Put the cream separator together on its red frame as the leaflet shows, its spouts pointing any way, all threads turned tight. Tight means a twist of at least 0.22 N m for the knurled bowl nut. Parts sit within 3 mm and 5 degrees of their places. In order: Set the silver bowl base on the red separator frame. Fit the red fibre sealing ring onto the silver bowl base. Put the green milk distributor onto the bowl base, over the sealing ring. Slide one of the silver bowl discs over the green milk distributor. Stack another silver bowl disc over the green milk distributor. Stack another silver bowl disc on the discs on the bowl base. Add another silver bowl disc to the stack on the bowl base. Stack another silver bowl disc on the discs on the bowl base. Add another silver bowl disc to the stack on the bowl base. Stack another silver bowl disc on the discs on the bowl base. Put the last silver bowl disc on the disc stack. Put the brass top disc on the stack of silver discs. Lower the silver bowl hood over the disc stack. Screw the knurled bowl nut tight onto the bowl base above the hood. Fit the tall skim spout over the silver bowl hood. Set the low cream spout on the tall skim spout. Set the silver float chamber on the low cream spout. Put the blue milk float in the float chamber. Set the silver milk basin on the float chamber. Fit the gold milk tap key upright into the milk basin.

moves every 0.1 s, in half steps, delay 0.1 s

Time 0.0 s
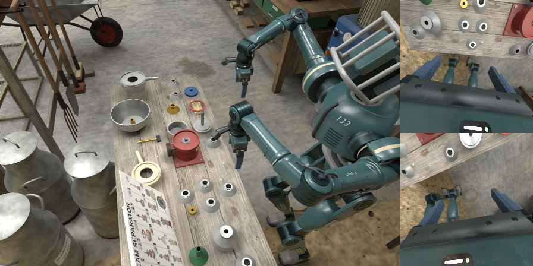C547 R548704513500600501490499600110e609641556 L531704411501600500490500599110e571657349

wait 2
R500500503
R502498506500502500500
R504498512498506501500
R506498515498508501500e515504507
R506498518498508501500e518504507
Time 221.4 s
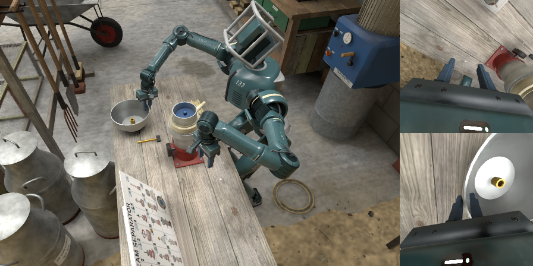C547 R426766544487599491419484443012e475686606 L505719416500600500445500583052e570692393

hold
hold
hold
hold
hold
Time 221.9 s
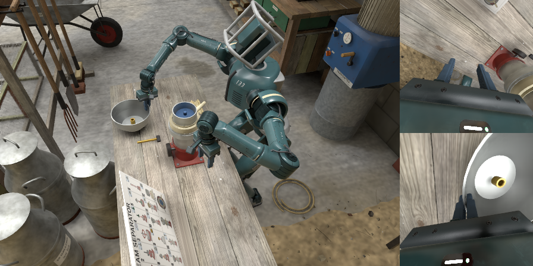C547 R426766544488599492419485443005e475686605 L505719416500600500445500583052e570692393

R500478497
R502454496
R510418483496496505500
R527394473496492505500
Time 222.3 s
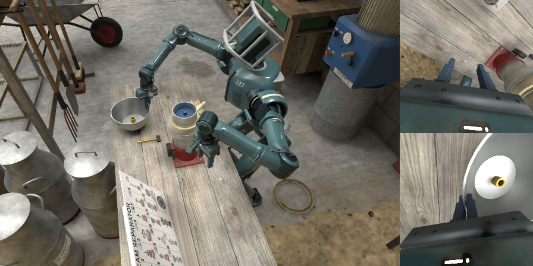C547 R428758543489599492420487442005e476682606 L504719416500600500445500583052e570692393

R540382463496488505500
R544382458496486505500
R547382456495484504500
R550380456497486502500e523446488
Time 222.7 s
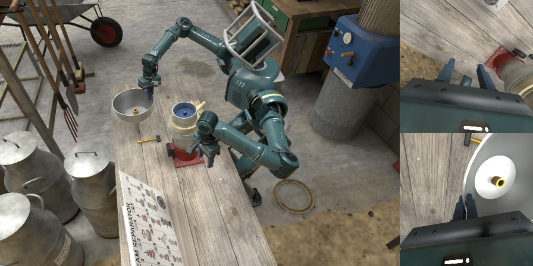C547 R436736536489599491425486435005e479674606 L504719416500600500445500583052e570692393

R550382456497486502500e524446482
R547382456496486505500e523450481
R547382456495486504500e523452478
R548384454495484504500e524454472
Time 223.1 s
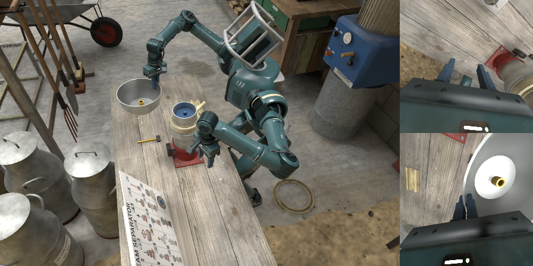C547 R448709526491599490433486427005e485661599 L504719416500600500445500583052e570692393

R556392448495482504500e525456467
R566402441495480504500
R577418433495478504500
R586438424495476504500
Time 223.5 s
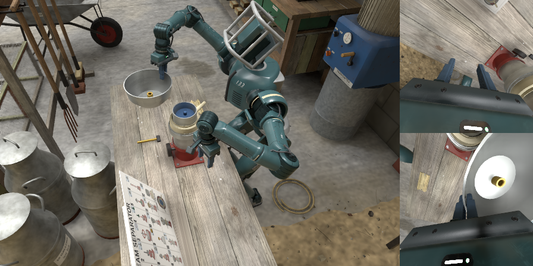C547 R460690516492599488444486419005e489654593 L505719416500600500445500583052e570692393

R592458419495474504500
R595476417497472502500
R591488421497474502500
R581494431494476502500
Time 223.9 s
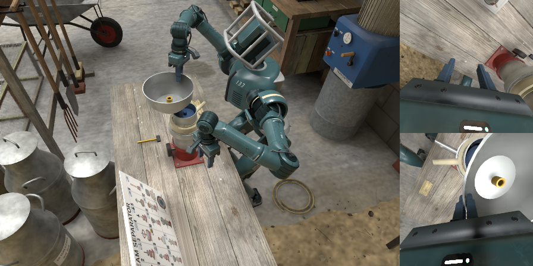C547 R480683499494599487461486409005e493648580 L505719416500600500445500583052e570692393

R559496449494482502500
R538496467496488501500
R517496483
hold
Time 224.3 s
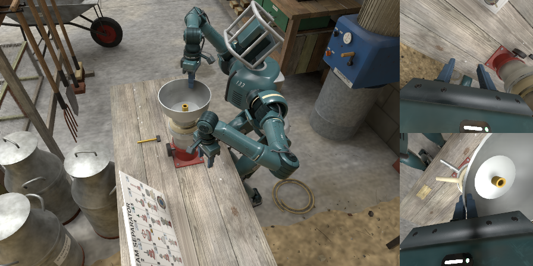C547 R492683489496599487473486405005e496646570 L505719416500600500445500583052e570692393

hold
R498494501494500502500
R500494500492500503500
hold
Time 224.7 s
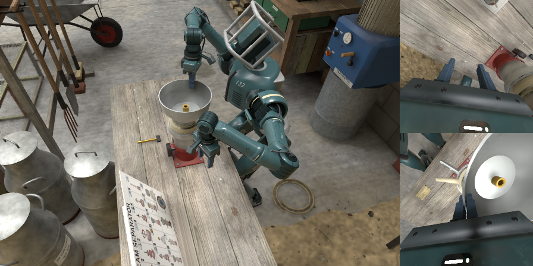C547 R492683489496599486473485405005e496646570 L505719416500600500445500583052e570692393

hold
hold
R497500520
R494502539497500500500
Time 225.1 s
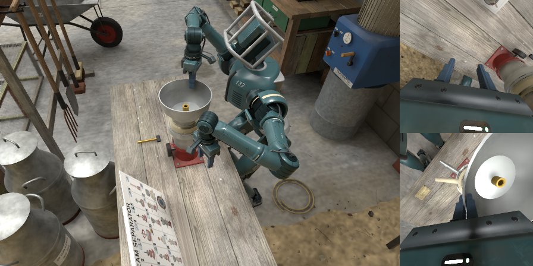C547 R492683489495599485473484405005e496646571 L505719416500600500445500583052e570692393

R490502554
R492504553499500498500e497500547
R496510535
R500514513
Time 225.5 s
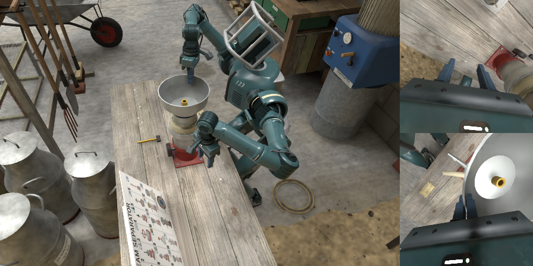C547 R490686501497599487472486405005e494647582 L505719416500600500445500583052e570692393

R500516503
R500516500
R500514500
R499512498
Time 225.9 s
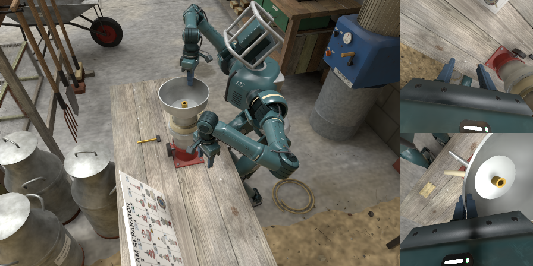C547 R490690501497599486472486405005e493648583 L505719416500600500445500583052e570692393

hold
hold
R502502499502500499518
hold
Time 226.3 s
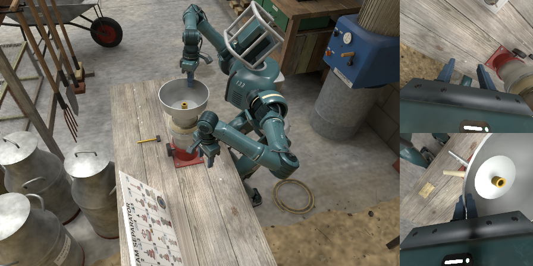C547 R490691501497599487472487405007e493648582 L505719416500600500445500583052e570692393

hold
hold
hold
hold
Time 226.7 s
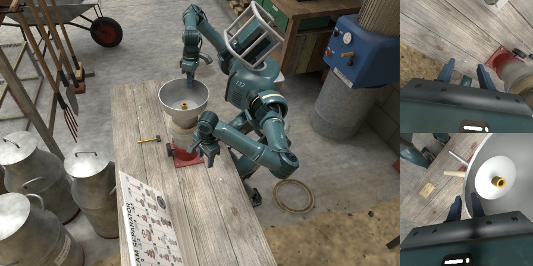C547 R490691501497599487472487405023e493648582 L505719416500600500445500583052e570692393

R500480500
R497458502500500500521
R480440510
R457434519
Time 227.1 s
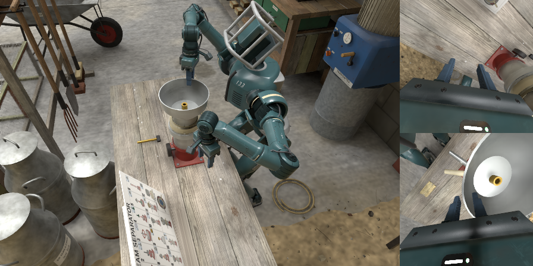C547 R490685501497599487472487405032e493647582 L505719416500600500445500583052e570692393

R426452535500498500500
R402482545501494502500
R392524542504484502500
R397556532507474500500
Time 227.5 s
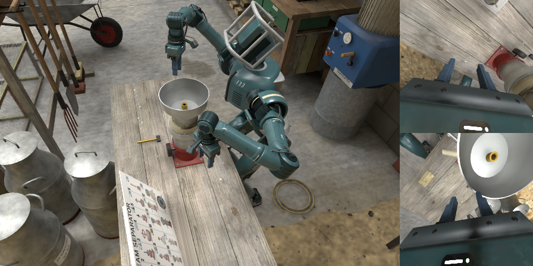C547 R470679510497599488478488403044e490651584 L505719416500600500445500583052e570692393

R409580518510466500500
R418594506510464503500
R425602493510466503500
R431604484508470501500e471546467
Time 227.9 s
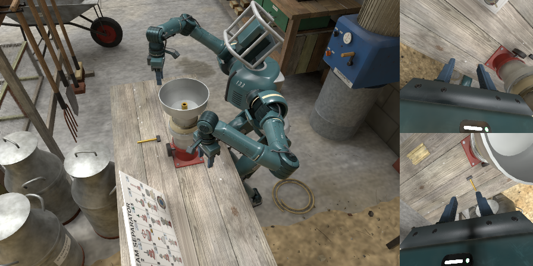C547 R453695512500600493500493400044e483659582 L505719416500600500445500583052e570692393

R438604474506476501500
R444604464504482502500
R449608458504484502500
R454610457504486502500
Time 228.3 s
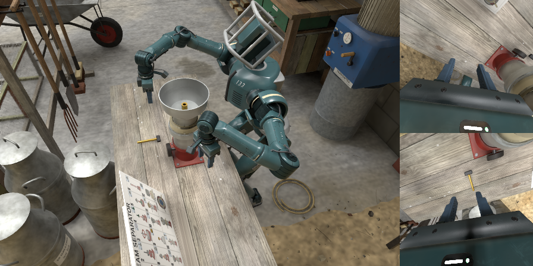C547 R439721504501600498518498402044e476674570 L505719416500600500445500583052e570692393

R462612466501490502500
R474618475501492502500
R485622486
R495622494
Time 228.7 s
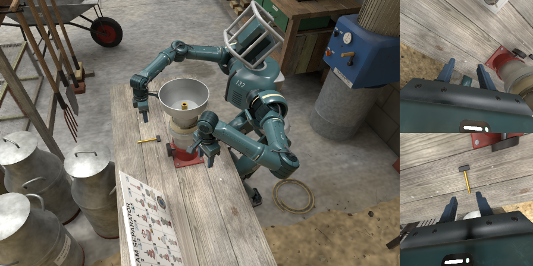C547 R433746498501600500524500403044e473688562 L505719416500600500445500583052e570692393

R500616500
R500602500
R500574500
R500548500
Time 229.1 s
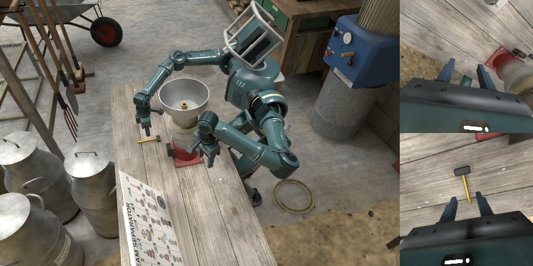C547 R433767498500600500524500403044e472697562 L505719416500600500445500583052e570692393

R500522500
hold
R500500500
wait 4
R504516502
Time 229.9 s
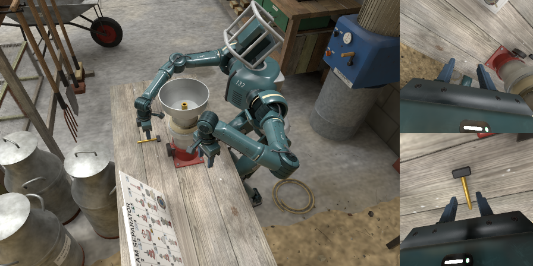C547 R433771498500600500524500403044e471700561 L505719416500600500445500583052e570692393

R507534502
R507544502
R503544500500500500483
R502536499
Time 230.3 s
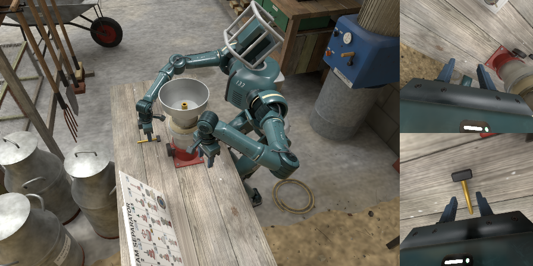C547 R434777499500600500524500403044e471703561 L505719416500600500445500583052e570692393

R500526500
hold
R500504500
R500502500501500502473
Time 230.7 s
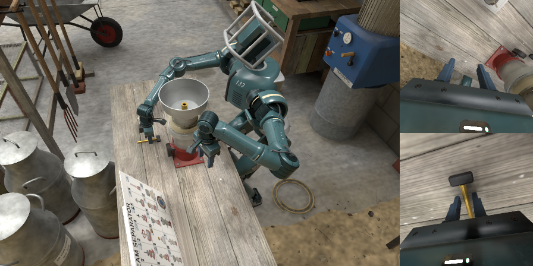C547 R434782499500600500524500403027e472706561 L505719416500600500445500583052e570692393

hold
R500502500500500500500
hold
hold
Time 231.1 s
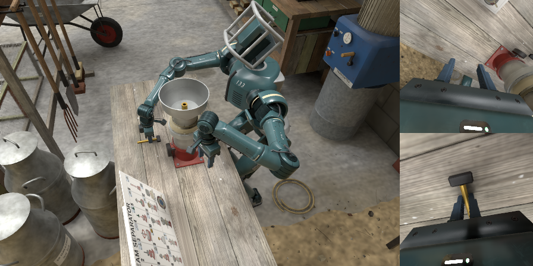C547 R434782498500600500524500403012e472706560 L505719416500600500445500583052e570692393

hold
R500484503
R499466506500498500500
R495460514500484500500
R492468526502466499500
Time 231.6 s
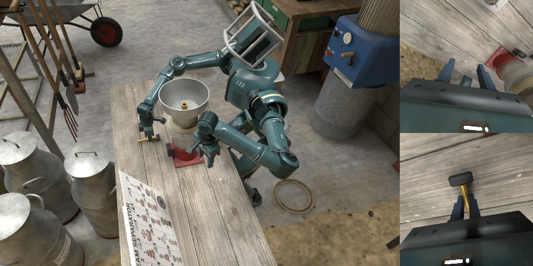C547 R434779499500600500524500403012e471704562 L505719416500600500445500583052e570692393

R489480536502450499500
R488488544500440500500
R487494550500436500500
R486496548502438499500e496490535
